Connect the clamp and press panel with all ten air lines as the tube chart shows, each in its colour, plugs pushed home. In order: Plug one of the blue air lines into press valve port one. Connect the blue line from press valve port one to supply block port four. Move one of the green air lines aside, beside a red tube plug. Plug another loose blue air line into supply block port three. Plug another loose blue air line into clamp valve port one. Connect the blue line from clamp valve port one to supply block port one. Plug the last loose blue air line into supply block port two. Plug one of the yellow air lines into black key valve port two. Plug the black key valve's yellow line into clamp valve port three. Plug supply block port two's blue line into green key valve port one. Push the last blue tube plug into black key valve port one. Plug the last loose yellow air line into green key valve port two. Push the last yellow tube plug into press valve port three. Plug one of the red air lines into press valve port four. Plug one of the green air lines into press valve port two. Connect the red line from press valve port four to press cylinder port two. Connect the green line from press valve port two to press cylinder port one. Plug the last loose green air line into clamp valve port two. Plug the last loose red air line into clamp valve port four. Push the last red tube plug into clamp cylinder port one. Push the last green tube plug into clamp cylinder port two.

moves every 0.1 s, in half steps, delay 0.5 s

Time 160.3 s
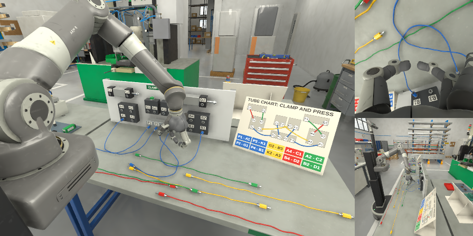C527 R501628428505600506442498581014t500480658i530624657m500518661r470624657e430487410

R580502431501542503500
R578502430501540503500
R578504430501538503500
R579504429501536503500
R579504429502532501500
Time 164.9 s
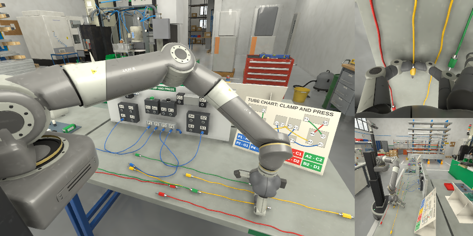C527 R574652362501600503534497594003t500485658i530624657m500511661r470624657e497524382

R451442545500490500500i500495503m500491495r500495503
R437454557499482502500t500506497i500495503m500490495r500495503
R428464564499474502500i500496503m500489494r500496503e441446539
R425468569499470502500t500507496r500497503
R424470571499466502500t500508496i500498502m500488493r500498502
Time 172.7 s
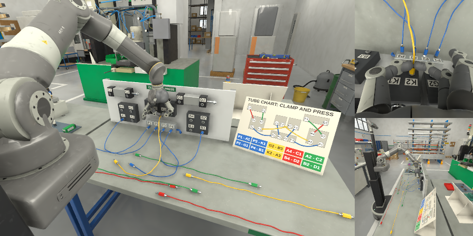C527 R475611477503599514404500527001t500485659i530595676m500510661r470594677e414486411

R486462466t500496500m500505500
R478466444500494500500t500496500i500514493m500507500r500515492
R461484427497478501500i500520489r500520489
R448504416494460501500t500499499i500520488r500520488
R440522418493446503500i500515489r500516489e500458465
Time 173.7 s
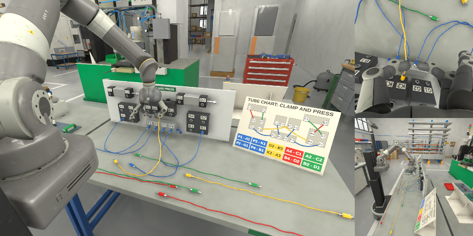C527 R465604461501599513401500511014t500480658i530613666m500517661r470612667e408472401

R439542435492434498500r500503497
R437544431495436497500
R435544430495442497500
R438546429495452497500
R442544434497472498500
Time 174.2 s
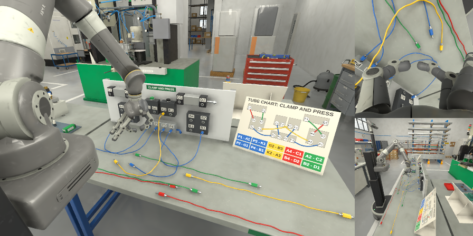C527 R447615439495600504417498445014t500480657i530624658m500518660r470623659e409466395

R451542446
R466540463500498500500
R481536477
R492522490
R497508498
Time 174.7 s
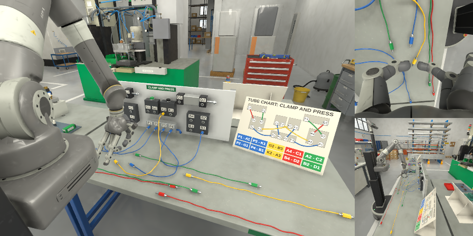C527 R429628420499600497456497410014t500480657i530624657m500518660r470625657e406466395

hold
hold
hold
hold
hold
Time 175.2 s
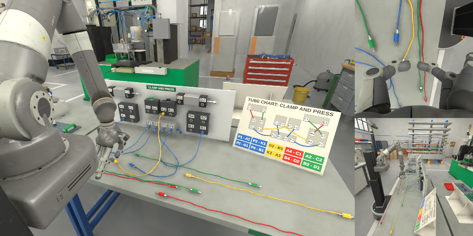C527 R423636413499600497458497409014t500480657i530624657m500518660r470625657e409470399

R496500514499512502500
R489498529499524502500
R488498530500528500500
R490500524500530500500
R493500524500532500500
R493500524500532500500
R489500529500524500500
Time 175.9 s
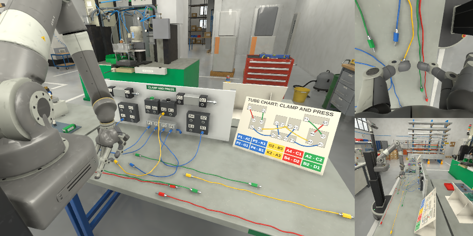C527 R422636414498600497455496411014t500480657i530624657m500518660r470625657e408471399

R489500529500516500500
R495500520
R498502508500502500500
hold
hold
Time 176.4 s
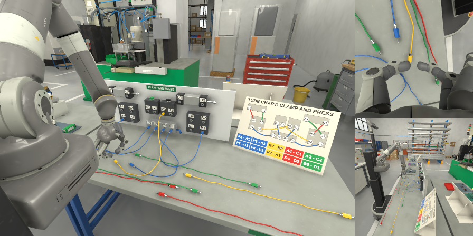C527 R420636421497600497431496428014t500480657i530624657m500518660r470625657e399473400

hold
hold
hold
R509520489e529506513
R515542479503498499500e550520529
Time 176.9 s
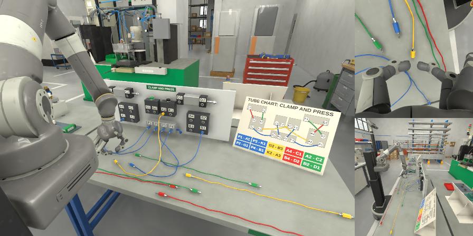C527 R418636426497600497425496433014t500480657i530624657m500518660r470625657e396475400

R515554483e554532535
R508556491e552538534
R500546496e544534527
R501530498e531524519
R501516498e517512510
R500506500e510506504
Re504500500
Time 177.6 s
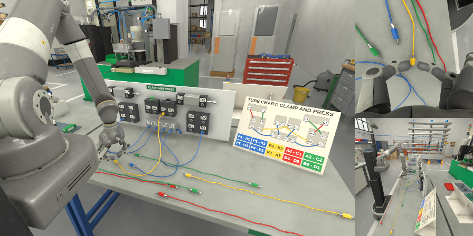C527 R421644423497600498426497433014t500480657i530624657m500518660r470625657e404480405

hold
R500500500
hold
hold
hold
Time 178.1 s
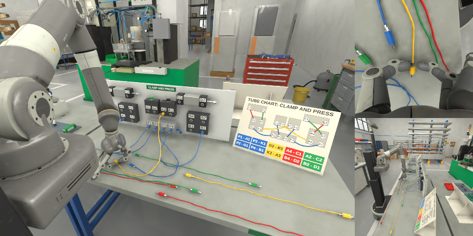C527 R421652422497600498426497433014t500480657i530624657m500518660r470625657e411486410

Rt500505500m500495500
hold
Rm500495500
Rt500504500m500495500
Rm500495500
Rt500501499i500499501m500497498r500499501
Rt500502498i500495504m500494496r500495505
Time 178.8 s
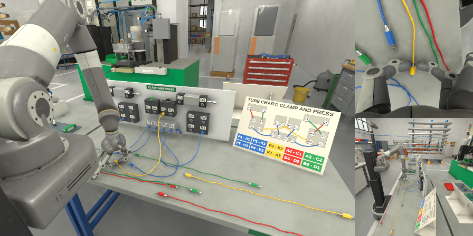C527 R421652422497600498426497433010t500482658i530624657m500515660r470625657e411485410

Rt500505497i500493506m500491495r500493506
R500496500t500506497i500492506r500493506
R500486500i500492506m500491495r500492506
R500472500t500506496i500492506m500490494r500492506
R500460500t500507496i500492505r500492506
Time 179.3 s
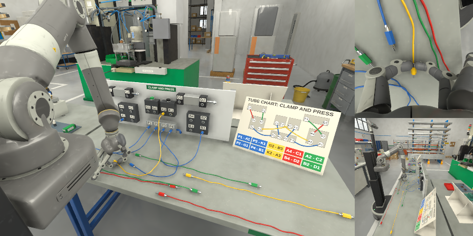C527 R421652422497600498426497433003t500485658i530624658m500511660r470624657e411485410

R496446510500506500500i500492505r500492505
R493432526501518498500i500492505m500489494r500493504
R487434548499530497500t500508496i500492505m500487493r500495503
R479448569498540499500t500509495i500492504m500486492r500494503
R478462585499550497500m500485491
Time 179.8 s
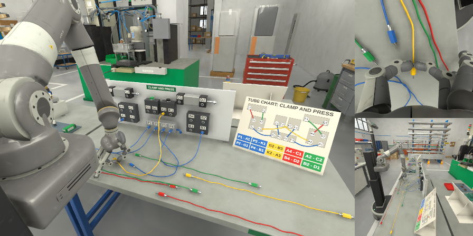C527 R421647422497600498426497433002t500485658i530612667m500511660r470612667e409483408

R477470594499558497500t500510494m500484490r500497501e421536491
R475472598501562498500i500501499m500483490r500498500e419550498
R477478599501560498500t500511494i500503499r500500499e445550506
R485486601501558498500m500482489r500501500
R496496603501556498500t500512493m500481488r500501500
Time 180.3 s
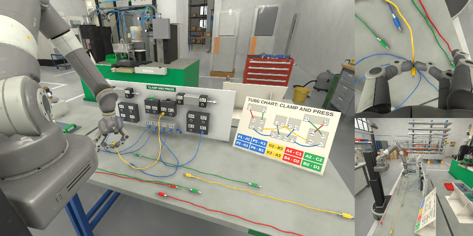C527 R417632435497600499411497454002t500486658i530599674m500511660r470602673e391475399

R501504602501552498500
R511514593501538498500t500512492i500498501m500480487r500498501
R520522583503524499500
R524524568502512501500t500513492i500497501m500478486r500497501
R519522554
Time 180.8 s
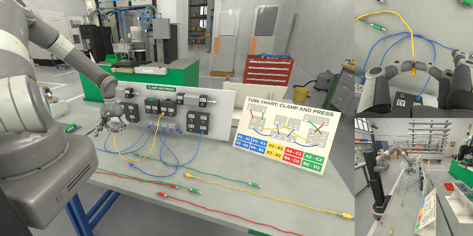C527 R412626462499600500400499509002t500486658i530601674m500511661r470601673e375487400

R514516539t500514491i500497501m500477485r500497501
R510510525
R506504513
R502502504
Ri500498501r500499501
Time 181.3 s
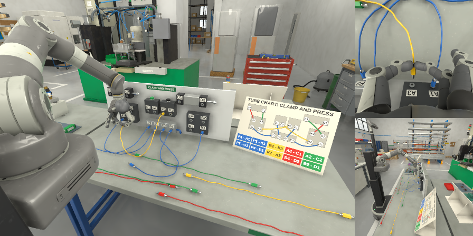C527 R416630485500600499406501534002t500486658i530598675m500511661r470598675e380504410

hold
hold
hold
R500500500
hold
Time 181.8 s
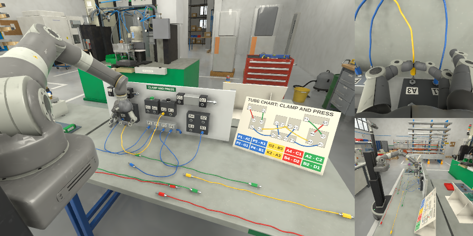C527 R418632490500600500406500534001t500486658i530596675m500511661r470596675e384510414

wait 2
R505502510500504500500
R509504520503506499500
R507504519
R504502509
R504502505
R504504505
R503502507
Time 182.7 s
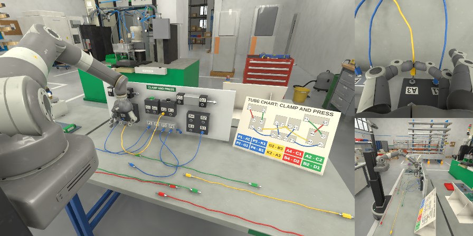C527 R418632490500600500406500535001t500486658i530595676m500511661r470595676e385510414

R502498508
R499492509508494498500
R499488509517488496500
R499488509512490496500
hold
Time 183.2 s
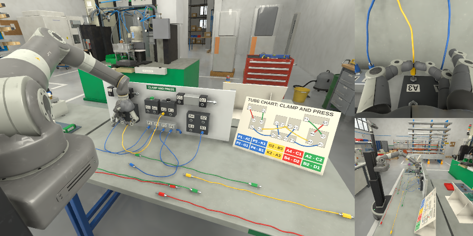C527 R420634494500600501407500537001t500486658i530595676m500511661r470595676e386513415

hold
R500496504503500499500
hold
hold
hold
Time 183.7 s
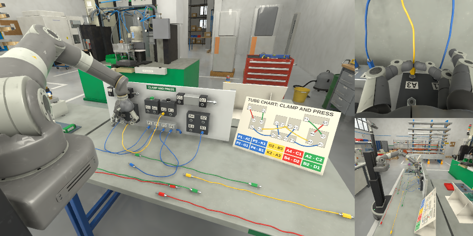C527 R420632495502600508405500531001t500486658i530595676m500510661r470595676e384510414

hold
hold
R500496507503498499500
R501496510504496498500
R502494513507494497500
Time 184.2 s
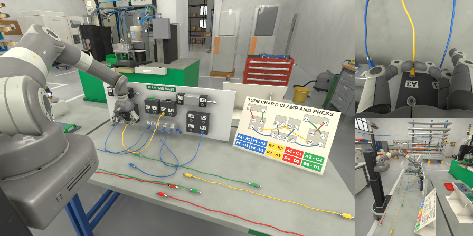C527 R420633495503600509405500531001t500486658i530595676m500510661r470595676e384510414

R504494517508494498500
R505492522
R505490526506498499500
R507488530
R508486533
R505492526
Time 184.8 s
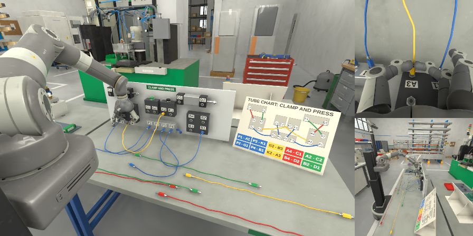C527 R420633495503599510404500529001t500486658i530595676m500510661r470595676e383510413

R504494528
R505496526
R506496525
R504496517
R501496510
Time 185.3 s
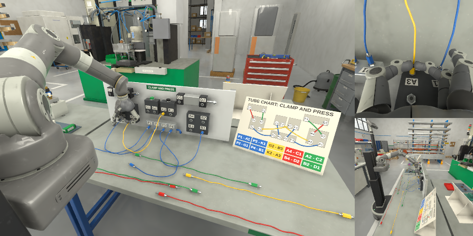C527 R421632497504599512404500528001t500486658i530595676m500510661r470595676e383510414

R498496503
R497496501
hold
hold
R497498501t500511493m500483489
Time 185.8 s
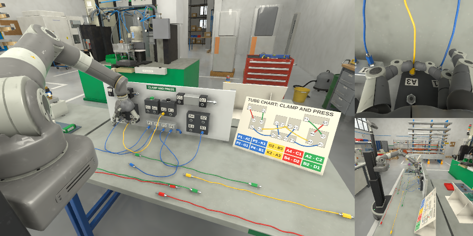C527 R421632497504599513404500528001t500486658i530595676m500510661r470595676e383510413

Rt500504498m500494497
Rt500499500m500501500
Rt500498500m500502500
Rt500497499m500504500
R500500500t500496499m500505500
Rt500495499i500514492m500506499r500514492
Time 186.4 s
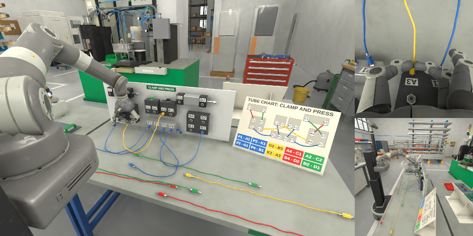C527 R421632497504599514404500528001t500486659i530595676m500510661r470595676e382509413

Rt500497500i500520489r500520489
Rt500499500i500520488r500520488
Rt500501500i500516489r500515489
R501496498i500511492r500510492
R499484494i500507494r500507494
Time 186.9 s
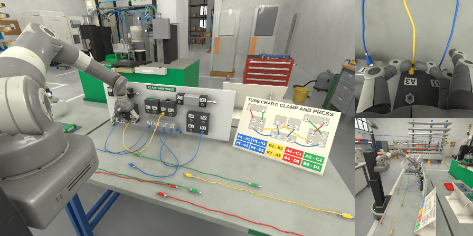C527 R420632497504599514404500528008t500482658i530595676m500514661r470595676e382509413

R496470488
R487464471i500502498m500499500
R477468453497494501500i500505496
R454476446497478501500
R434484448496460502500i500503497
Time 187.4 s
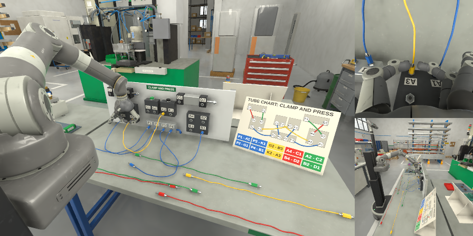C527 R420632497504599514404500528014t500480658i530619662m500518660r470619662e382509412

R422494455494446501500
R422502466493440500500
R424508475493438500500
R428508477493438500500
R431508479494440499500
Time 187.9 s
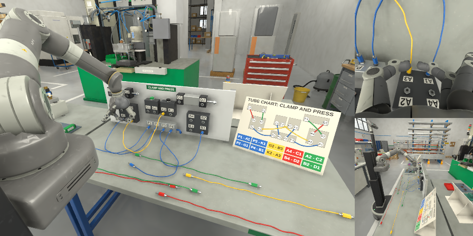C527 R414624487502599514402500520013t500480658i530624658m500517660r470624657e377498406

R430510480494440499500e490500494
R429512482494438499500
R429510482494438499500
R424512479495440497500
R418514478495442497500
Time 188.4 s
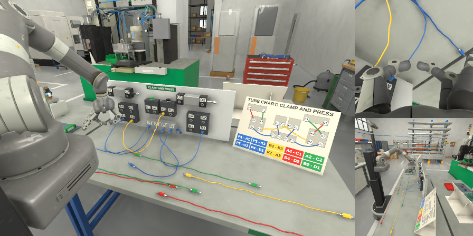C527 R393624478496600508407499464013t500480658i530625657m500517660r470624657e371492400

R410516478497446498500
R410518478499454497500
R420518477499472497500
R432518482
R453524488
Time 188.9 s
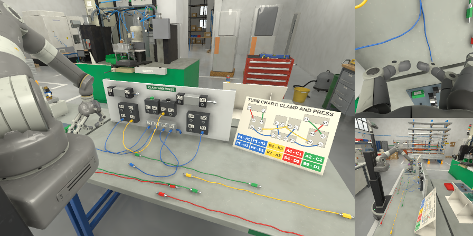C527 R373627473496600500442498418013t500480658i530625657m500517660r470624657e366494398

R472528492
R489520495
hold
R502500501
hold
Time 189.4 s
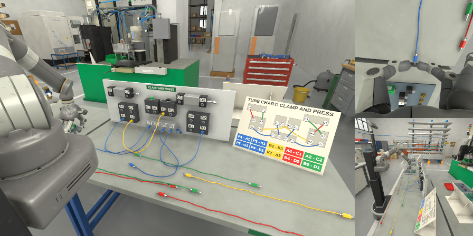C527 R350632467500600497473497404013t500480658i530625657m500517660r470624657e357500393

hold
hold
hold
R509520496
R515544495
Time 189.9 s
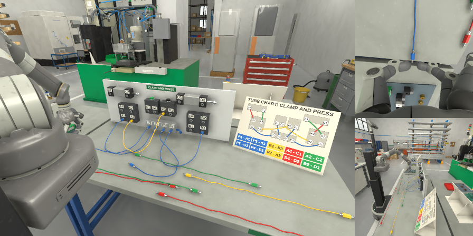C527 R347636466499600497473497404013t500480658i530625657m500517660r470624657e355503393

R512556496499502502500
R507554497
R504544498
R500530500
R500516500
hold
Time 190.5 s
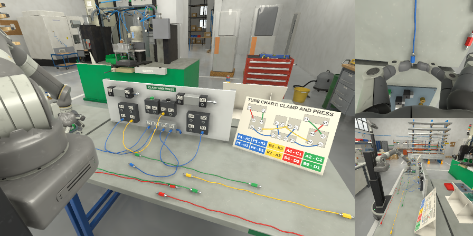C527 R348641465499600497473497404013t500480658i530625657m500517660r470624657e355506394

hold
R500500500
hold
hold
hold
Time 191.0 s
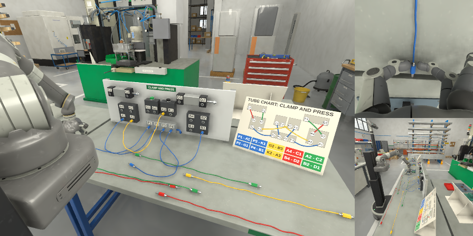C527 R349652465499600496472496404013t500480658i530625657m500517660r470624657e355513397

Rt500505500m500495500
hold
Rt500505500m500495500
Rt500504500m500495500
Rt500501499i500499501m500496498
Rt500506495i500494505m500488492r500495504
Rt500511492i500493506m500482487r500493506
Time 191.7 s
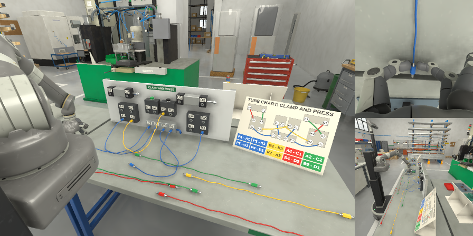C527 R349652465498600497472496404009t500483658i530625657m500515660r470624657e355513397

Rt500513491i500492506m500480487r500492506
R500494500t500514492i500492506m500479487r500492506
R500486500i500492506r500492506
R500474500i500492505r500492505
R503460499i500492505r500492505
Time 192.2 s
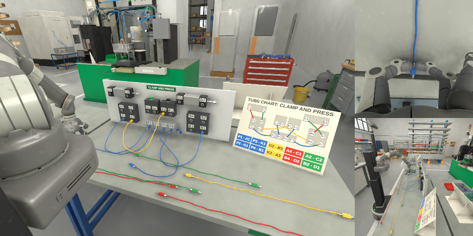C527 R349652465498600497472496404003t500485658i530622659m500511659r470622659e355513397

R513444501500504500500i500492505r500492505
R535434500500512500500t500513491i500492505r500492505
R560434502500524500500i500492505r500492505
R582444504498536499500i500493504r500494503
R593454505498546499500e536456506
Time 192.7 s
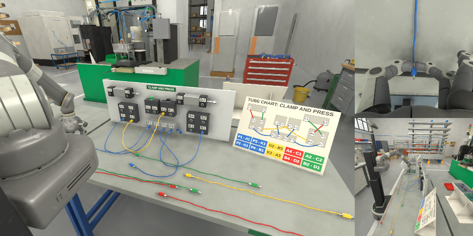C527 R349648465498600497472496404002t500486658i530609668m500511660r470609669e355511396

R597460506501554498500e535462508
R598462504501560498500i500499500r500497501
R599464502499564497500
R598468504499564497500
R600470505499564497500i500498500
